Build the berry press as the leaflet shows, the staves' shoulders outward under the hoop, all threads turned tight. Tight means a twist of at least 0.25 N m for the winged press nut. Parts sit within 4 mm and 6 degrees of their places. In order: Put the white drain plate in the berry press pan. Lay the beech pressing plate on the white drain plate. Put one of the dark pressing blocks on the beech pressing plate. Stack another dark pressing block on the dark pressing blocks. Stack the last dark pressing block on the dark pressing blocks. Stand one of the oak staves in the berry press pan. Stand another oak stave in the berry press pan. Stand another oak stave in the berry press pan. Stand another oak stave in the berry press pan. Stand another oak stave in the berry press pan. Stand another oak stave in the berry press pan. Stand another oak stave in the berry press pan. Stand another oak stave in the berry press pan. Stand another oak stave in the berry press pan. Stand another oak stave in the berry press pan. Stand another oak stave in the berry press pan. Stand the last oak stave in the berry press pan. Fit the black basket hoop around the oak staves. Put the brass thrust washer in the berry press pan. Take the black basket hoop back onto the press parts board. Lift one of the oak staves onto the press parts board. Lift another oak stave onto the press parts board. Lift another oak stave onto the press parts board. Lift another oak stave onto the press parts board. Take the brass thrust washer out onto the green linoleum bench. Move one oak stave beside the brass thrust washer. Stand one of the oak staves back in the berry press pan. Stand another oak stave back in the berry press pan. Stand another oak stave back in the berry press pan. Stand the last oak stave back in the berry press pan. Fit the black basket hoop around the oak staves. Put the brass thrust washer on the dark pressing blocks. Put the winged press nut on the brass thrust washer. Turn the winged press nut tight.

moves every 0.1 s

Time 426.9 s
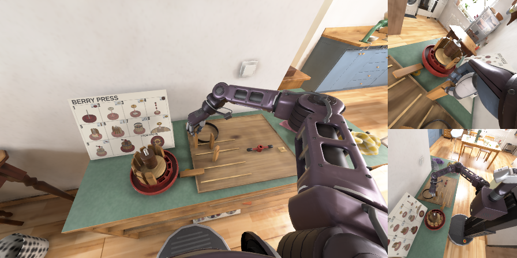C548 R502605343492600497406491466005t513529604i521547605m506548605r491535547l482535543e574551312

R446493469501483500500
R443494467500482500500e458498516
R446497470500484501500e457498514
R456500475501488501500
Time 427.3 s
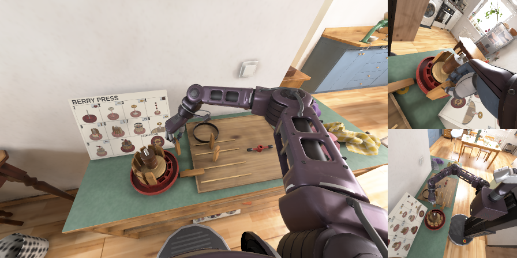C548 R480603330493600496417492445005t513529604i521547605m506548605r491535547l482535543e559551318

R467503481501491501500
R478503487500495500500
R487504493
R493503497
